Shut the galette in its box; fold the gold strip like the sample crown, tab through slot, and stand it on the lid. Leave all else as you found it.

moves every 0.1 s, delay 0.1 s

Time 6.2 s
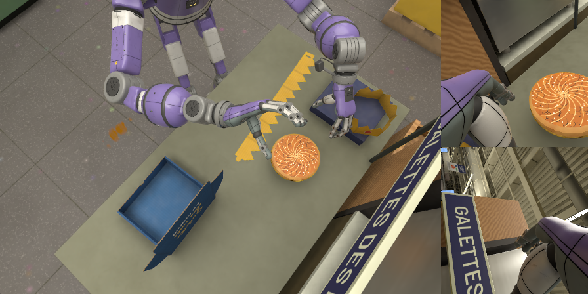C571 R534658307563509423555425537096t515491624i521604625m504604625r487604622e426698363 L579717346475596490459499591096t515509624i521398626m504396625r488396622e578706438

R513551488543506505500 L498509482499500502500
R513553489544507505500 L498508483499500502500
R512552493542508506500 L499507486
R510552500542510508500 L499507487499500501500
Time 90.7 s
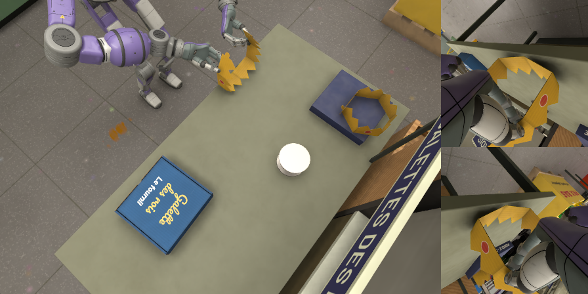C571 R495725398577500436555551567000t515539624i521550625m504550624r488547622e386676386 L522725428576500435556450566000t515461624i521449626m504449623r487453622e516675538

R493503492486500512500 L507502508515500489500e499478491
R493503491486500513500 L507504508515500489500e499486494
R493505492486501513500e510485503 L507505508514500488500e499489493
R494504492486501512500e508492502 L506505507514500488500e498491491
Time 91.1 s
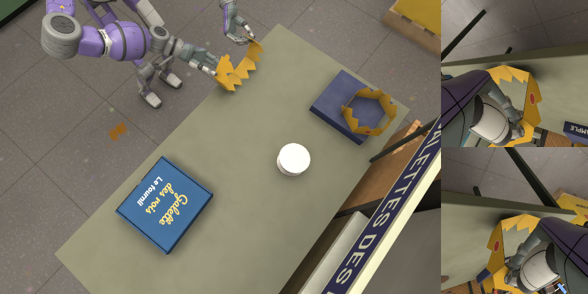C571 R493726395577500437544572554000t515539624i521550625m504550624r488547622e390666387 L525726432577501436546429553000t515461624i521449626m504449623r487453622e516666534

R496505495487500511500e508496502 L504503505513500489500e498493489
R499499498488500510500e511494503 L501497501512499490500e498493489
R504494506490500509500e514494504 L496489495510499492500e498493488
R510487512492500507500e517494505 L491479489508500494500e498489485
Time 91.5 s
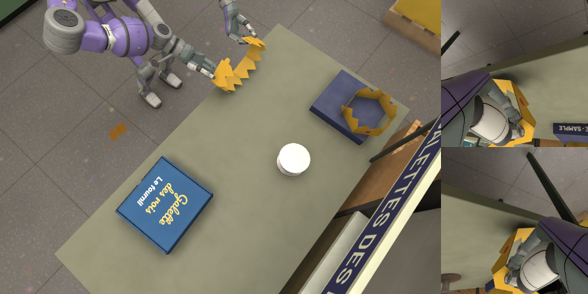C571 R491727393577500436531587539000t515539624i521550625m504550624r488547622e394663388 L527727434577500436532414538000t515461624i521449626m504449623r487453622e515663530

R513485515494500505500e518495506 L488477486506500495500e494482481
R512487514496500504500 L488480486505500496500t501484494i500509496r501504498e493481479
R509490511 L490487488
R507494507499500500500 L494494492501500499500
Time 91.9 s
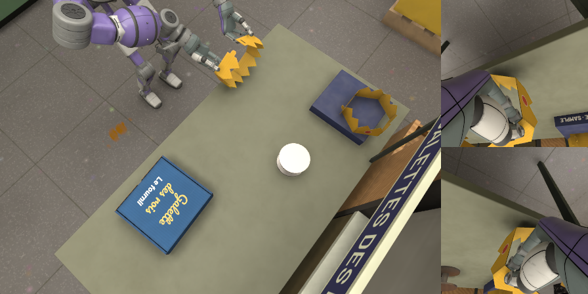C571 R495722398577501436524592530000t515539624i521550625m504550624r488547622e401660390 L522719429577500436525408530000t515461624i521449626m504449623r487453622e514657523

R503500504 Li498507497
hold
hold
R500500500
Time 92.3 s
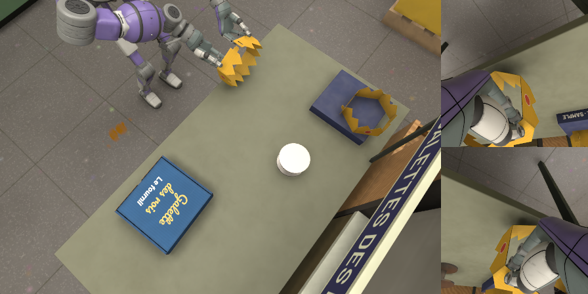C571 R497721400577500436524593529000t515539624i521550625m504550624r488547622e403659391 L521717427577500436525407529000t515461624i521450625m504449623r487453621e513655521

L500500500
R501500501 L499501499500499501500
R502499502501499500500 L498502499
R502499502 L498503499499499501500
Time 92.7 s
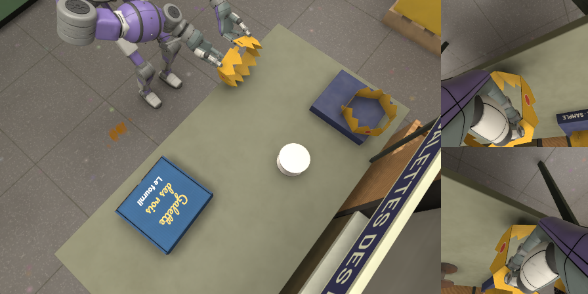C571 R497721400577500436524593529000t515539624i521550625m504550624r488547622e403659391 L521717427577501436525408529000t515461624i520450625m504450623r487453621e513655521

R502498501501499500500 L498503499499499501500
L498502499
hold
hold
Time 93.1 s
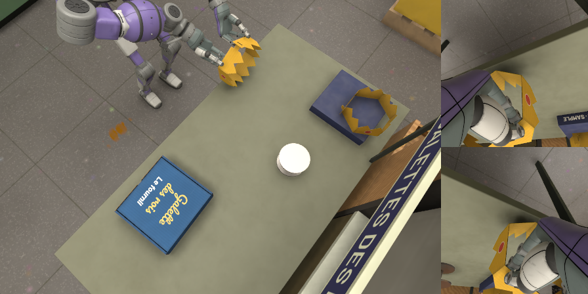C571 R498720401578501437523592531000t515539624i521550625m504550624r488547622e403659391 L520718427578501437526408530000t515461624i520450625m504450623r487453621e513657520

Rt500516494i499494497
hold
R500501501
R500501502500500499500 L499501500
R501500503
R501500503 L498502500
L498502499
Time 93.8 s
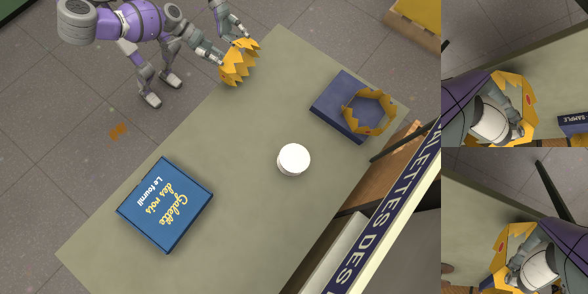C571 R498721401578501437524592531000t515539624i521550625m504550624r488547622e404660391 L519719427578501437526408530000t515461624i520450625m504450623r487453621e513657519

R501500502
R502499502 L499501498
R502499502 L499502498
R502499502 L499502498
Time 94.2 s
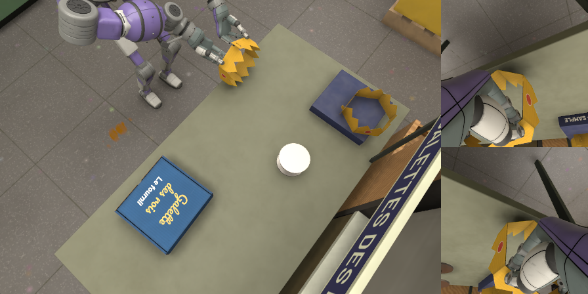C571 R498720402578501437524592531000t515539624i521550625m504550624r488547622e404660392 L519719426578501437526408530000t515461624i520450625m504450623r487453621e513657519

L499502499
Lt500484494i500508497
hold
hold
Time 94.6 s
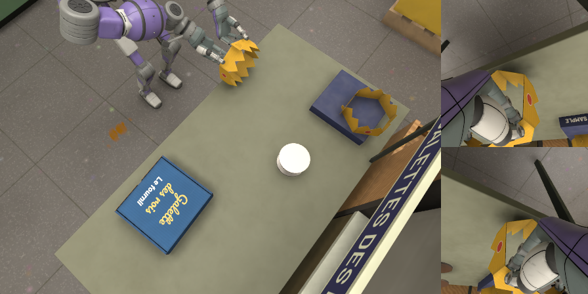C571 R499720403578501437524592531000t515539624i521550625m504550625r488547622e405659392 L519720426578501437526408530000t515461624i521450625m504450623r487453621e513658518

Rt500508497i500497499m501500500r500498499
Rt501500500i500501500m500499500r500499500
Rt500499500m500501500r500501500
Rt500499500i500502501m499502500r500502500 L500500500
Rt500499500i500503501m500503500r500503500
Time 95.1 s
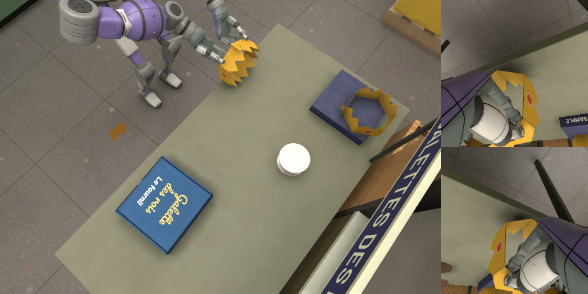C571 R499720403578501437524592531000t515536625i520550625m504550625r487548622e405659392 L518720426578501437526408530000t515461624i521450625m504450623r487453621e513658518

Rt500499500i500505501m500504500r500503500
Rt500492499i500512500m500510500r500511500
Rt500490500i500516501m500513501r500516501
Rt500493500i500512499r500512500
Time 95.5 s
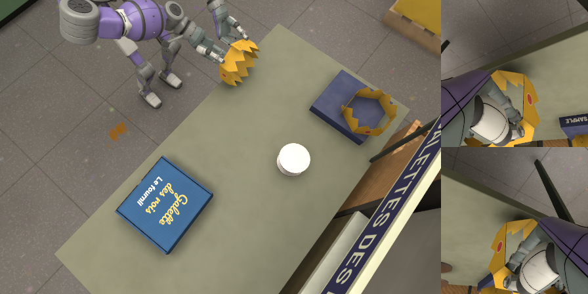C571 R499720403578501437524592531012t515531624i520557627m504558625r487556622e405659392 L518720426578501437526408530000t515461624i521450625m504450623r487453621e513658518

Rt500498500r500507499
Rr500503499
hold
R500500501i501500500
R499500501
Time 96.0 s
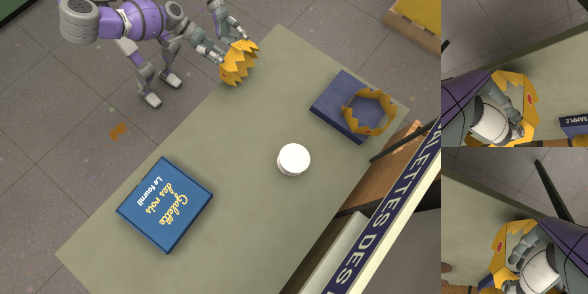C571 R499720403578501437524592531024t515527624i520567626m504566626r487567621e405659392 L518720426578501437526408530000t515461624i521450625m504450623r487453621e513658518

R495500505
R488500509
R482499512501501499500
R478497510503504498500 L499498500
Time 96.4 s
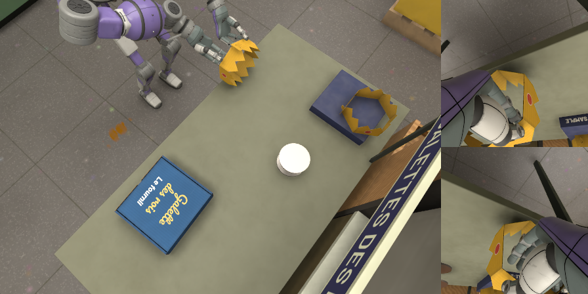C571 R497720405578501437524592531024t515527624i521567626m504566626r487567621e404660392 L518720426578501437526408530000t515461624i521450625m504450623r487453621e513658518

R473494502508509495500 L498492501498500497500
R470490491513515493500 L496483503496501493500
R468488483517519491500 L495480503494503490500
R468486479518521490500 L495483500493504488500
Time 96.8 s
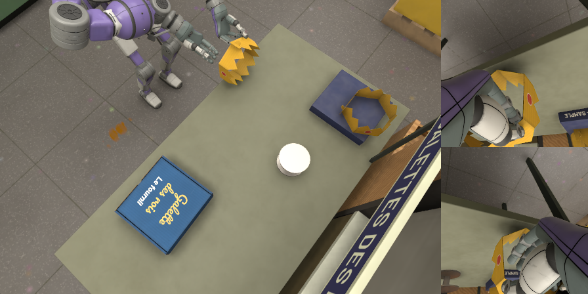C571 R486718405570503429533587537024t515527624i521567626m504566626r487567621e396661389 L518717426577496437522408532000t515461624i521450625m504450623r487453621e513657519

R470485478519522490500 L495490496493504487500
R473485478519522490500e467499496 L496496493492504486500e499512490
R480483481518522490500e478496499 L495500491492504486500e500517490
R491482485518523490500e493493500 L496501491492504487500e501524493
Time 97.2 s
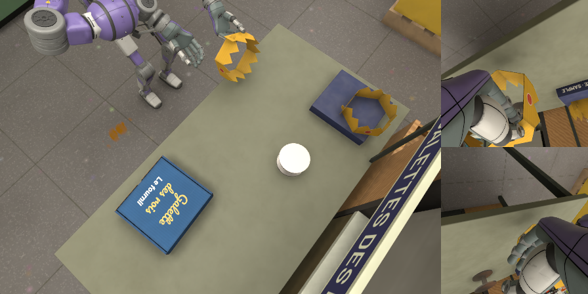C571 R473712396547517413557569544024t515527624i521567626m504566626r487567621e382663386 L515711425571476434507409540000t515461624i521450625m504450623r487453621e513660518

R501480488517524490500 L497501492492504487500e501528496
R508480489517524490500 L498501492492504486500i499507497
R510479490517524491500 L497500491492504486500
R509479490517524491500 L496501491492504487500e499523496
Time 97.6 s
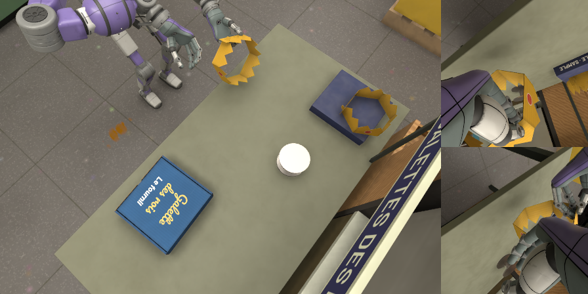C571 R470705390521535408579549536024t515527624i521567626m504566626r487567621e382660386 L514710421561456434493414550000t515461624i521450625m504450623r487453621e513669515

R509479490516523491500 L497501492492504487500e499525499
R509480489516523491500 L498501492493504487500
R509479489516523491500 L497499491493504486500
R508480488516524490500 L496500491492504486500e496520495
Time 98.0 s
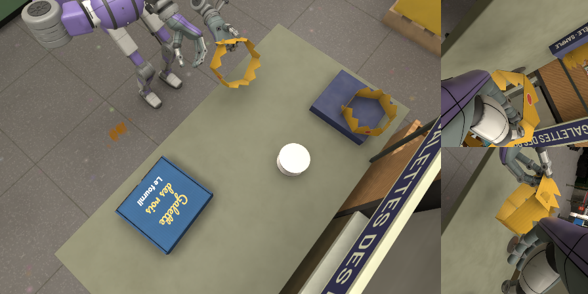C571 R473697386496555417594531517024t515527624i521567626m504566626r487567621e387657388 L512710418547439437480423560000t515461624i521450625m504450623r487453621e512678513

R508480489516524490500 L497500491492504487500e496522498
R508479488517524491500 L498501491493504487500
R508479488517523491500 L498500491493504487500
R507480487516523491500 L497500491492505487500
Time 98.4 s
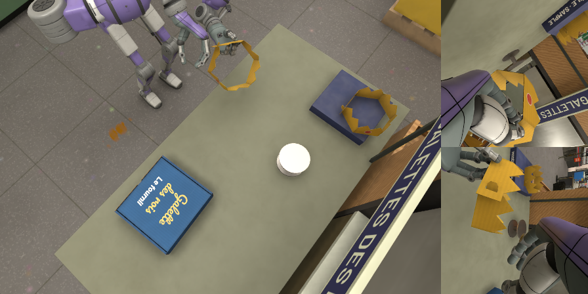C571 R476690382479575437598518489024t515527624i521567626m504566626r487567621e393654389 L510709414531425442470435569000t515461624i521450625m504450623r487453621e510686511

R507481488516523491500 L497499491492505487500e494516493
R508482489516523491500e511492505 L498500491493504487500e493517494
R510486494516524491500 L498500491493503487500
R513492502515524491500 L498498491492504487500
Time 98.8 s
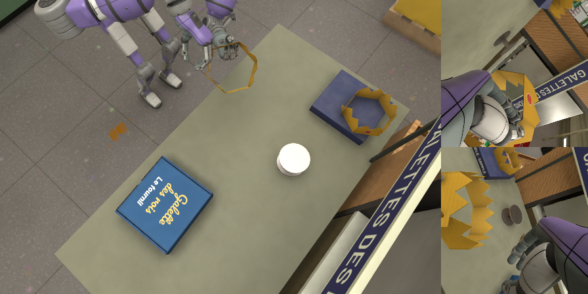C571 R479683378473590466591512460024t515527624i521567626m504566626r487567621e398652391 L508709411512414450464449578000t515461624i521450625m504450623r487453621e508692508

R517500509516524492500 L498500492494504488500
R520504514516524492500 L499499494496502491500
R521506517516524493500 L499500496497501495500
R520507517516525493500
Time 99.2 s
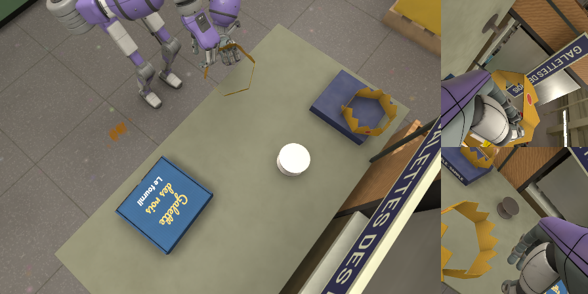C571 R486681383478597497574515434024t515527624i521567626m504566626r487567621e406651394 L507708408495410457460463584000t515461624i521450625m504450623r487453621e504695503

R520507517516525493500e516504508 L499500500
R520507518516525492500e514503507
R519508518516524493500
R518509517515522493500
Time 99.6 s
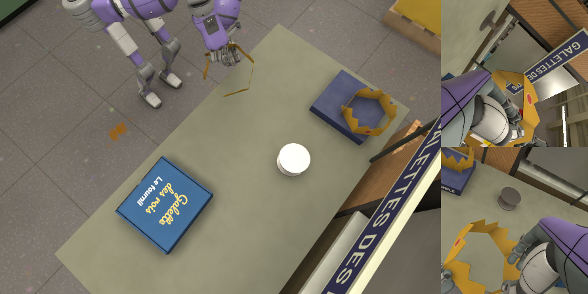C571 R494684391492596525549526417024t515527624i521567626m504566626r487567621e414653398 L506708407493409459460465585000t515461624i521450625m504450623r487453621e504696502

R514511516512518495500 Lr501505497
R510516514507512497500
R505516511503506498500
R503514507
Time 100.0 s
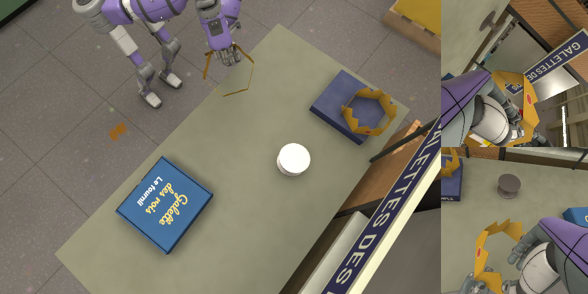C571 R501689398507591542529538412024t515527624i521567626m504566626r487567621e417657399 L506708407493409459460465584000t515461624i521450625m504450623r487454621e504696502

R501508504
R500504501
hold
hold
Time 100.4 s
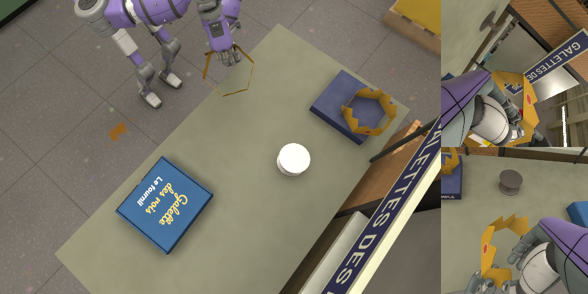C571 R502693401509590542528538412024t515527624i521567626m504566626r487567621e417659398 L506708407493409459460465584000t515462624i521450625m504450623r487454621e504696502

hold
R500503501t500504501i500493500m500494500r500495500
R501506503501500500500
R501510505t500505500i500493500m500494500r500495500
R501511506501501499500t500507499i500493499m500494499r500495500
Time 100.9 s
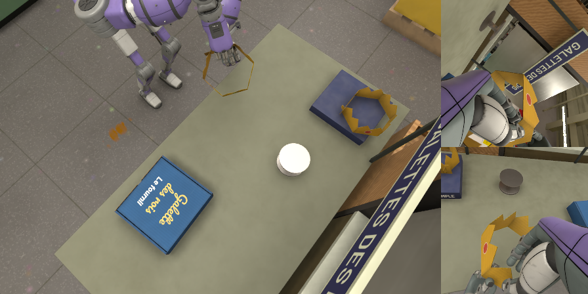C571 R502694401509590543528539412017t515530625i521561626m504562626r487563621e417660398 L506708407493409459460465584000t515462624i521450625m504450623r487454621e504696502

R501510505i500493499m500494499r500495500
R501507504t500505500i500494500m500495500r500495500
R501504502t500504500i500495500m500496500r500495500
Rt500504500i499501499m500496500r500495500
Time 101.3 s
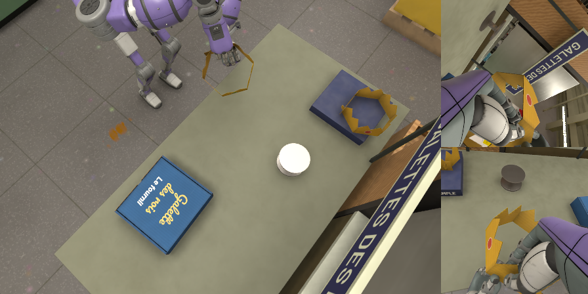C571 R502698403510590543527539412003t515537624i522554626m504555625r487557622e417662398 L506708407493409459460465584000t515462624i521450625m504450623r487454621e504696502

Rt500505500i499502499r500495500 Lr502503499
Rt501503499i499496499m500499500r500493500
Rt501509496i500491498m501497498
Rt502515493i499488496m501495497r501497499
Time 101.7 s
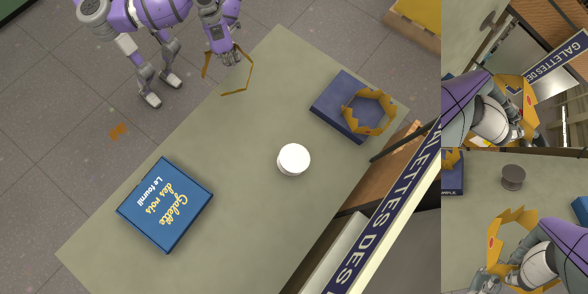C571 R502698403510590543527539412000t515539625i521554625m504553626r487551622e417663398 L506708407493409459460465584000t515461624i521450626m504450623r488454621e504696502

Rt502517493r501496498
hold
Rr500498499
Rr501498499
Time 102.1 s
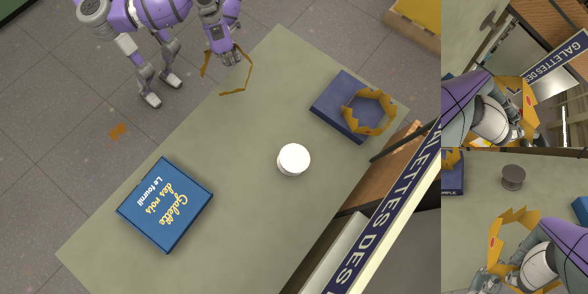C571 R502698403510590543527539412000t515539624i520551625m504551625r487549622e417663398 L506708407493409459460465585000t515461624i521449626m504450623r488455621e504696502

Lt500487495i499506498r500501499
Lt500496499i500502500r500501500
Lt500501500i500499500m500499500r500499500
Lt500502500m500498500r500499500
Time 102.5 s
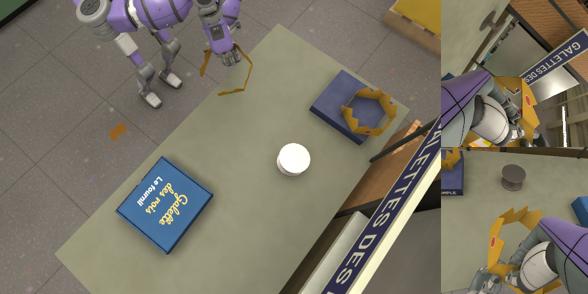C571 R502698403510590543527539412000t515540624i520551625m504551624r488549622e417663398 L506708407493409459460465585000t515462624i521448626m504450623r488454621e504696502

Lt500502500i500499500m500497500r500498500
Lt500502500i500498500m500497500r500497500
Lt500505500i500494500m500494501r500492500
Lt500511500i500486500m500488502r500482501
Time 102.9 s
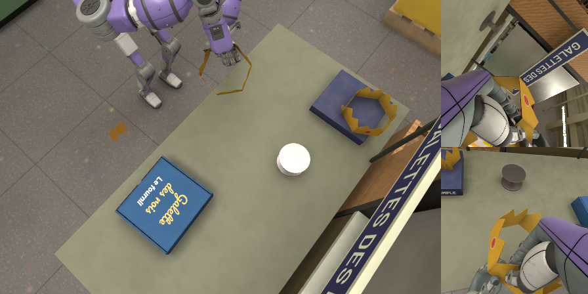C571 R502698403510590543527539412000t515540624i520551625m504551624r488549622e417663398 L506708407493409459460465584004t515465625i521446626m504446623r488451621e504696502

Ri500490496m500498499 Li500488500
Lt500505500
Lt500499500m500497501r500496500
Lt500498500
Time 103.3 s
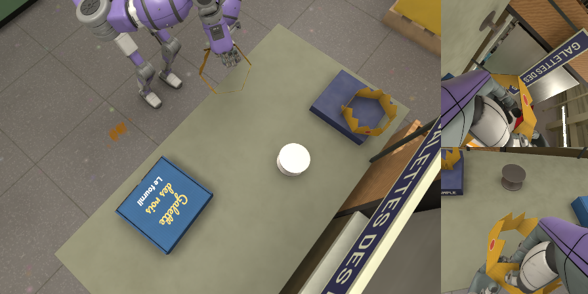C571 R502698403510590543527539412000t515540624i520552625m504551624r488549622e417663398 L506708407493409459460465584025t515474625i521434626m504435625r488435622e504696502

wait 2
R500499500 L501501500
R500497499 L501506502
R499495497 L500511506
R497494493 L499513514501500501500e503511514
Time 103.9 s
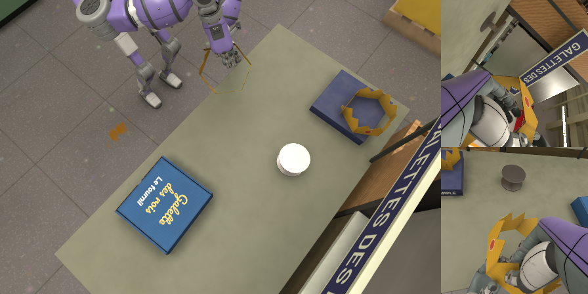C571 R502698403510590543527539412000t515540624i520552625m504551624r488549622e417662398 L507709408493409459460465584024t515473625i521433626m504434625r488433622e504696502

R493494487499499500500 L498512523503499502500
R486498476496498500500e486496492 L494508535505498503500
R480502465494498500500 L490503544506498504500
R476506458493498500500 L488500549506498505500e517495548
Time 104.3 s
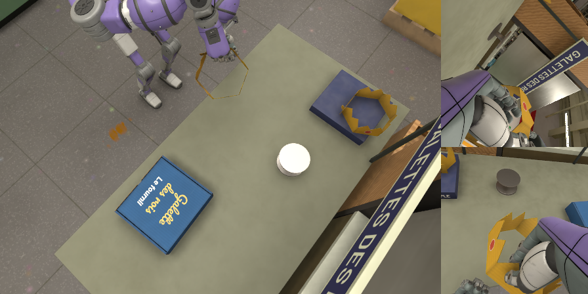C571 R498696395509591540529536411000t515540624i520552625m504551624r488549622e414661396 L505713419497411454460459582024t515473625i521433626m504434625r488433622e507698511

R475508456493497501500 L487500551507498505500e514499553
R475506456492496501500 L487498551506498505500
R474505455492497501500 L488497552506498505500e505496553
R473508455492497501500 L487499551507498505500e500499554
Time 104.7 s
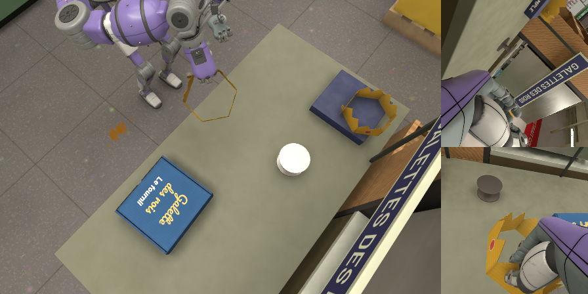C571 R488699377507595531533527409000t515540624i520552625m504551624r488549622e404663391 L500713439506416446461448576024t515473625i521433626m504434625r488433622e512696531

R475507456493497500500 L488498548506498504500
R475506456492497500500e478502494 L491498538505498503500e495498541
R474507456492497501500t501515495i500489496m500499500e479501495 L494499526503499502500e494501532
R474507455492497501500e480502496 L497500514
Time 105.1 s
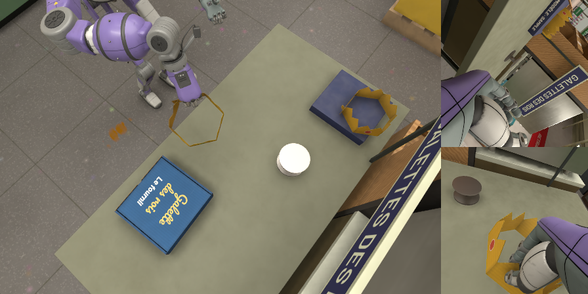C571 R478702358505598521536517408000t515540624i520552625m504551624r488549622e394665388 L496713456512422438462439570024t515473625i521433626m504434625r488433622e511695551

R474507456493497501500 L499500505500500500500
R475507456493497500500 L500500500
R475507456492497500500
R475507456492497500500
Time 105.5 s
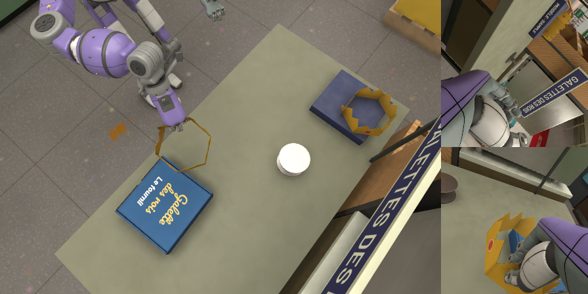C571 R467705339504599511540509409000t516540624i522551626m504551625r488549622e387666386 L495713459513423438462438569024t515473625i521433626m504434625r488433622e510695556

R474506456492497501500
R474507456492497501500
R476507458492498500500e496503499
R481506466494498500500e497501501
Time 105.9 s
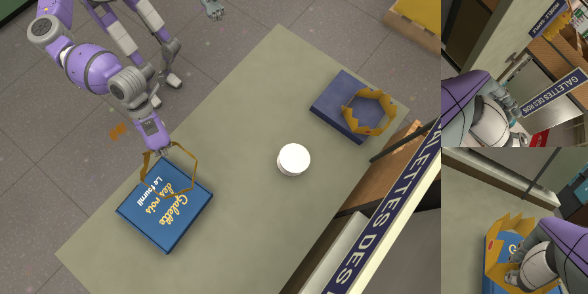C571 R456707321502600500545499410000t516540624i522551626m504551625r488549622e384669386 L495713459513423438462438569024t515473625i521433626m504434625r488433622e510695556

R487504477496498500500
R494502489
R498500496499500500500
hold
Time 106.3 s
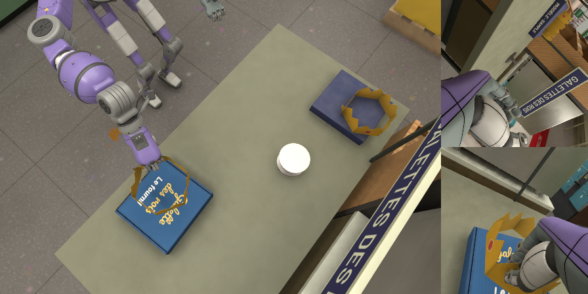C571 R452709312502600495546495412000t516540624i522551626m504551625r488549622e383669386 L495713459513422438462438569024t515473625i521433626m504434625r488433622e510695556

hold
B501499500
B504495500
R500500500 B510488500
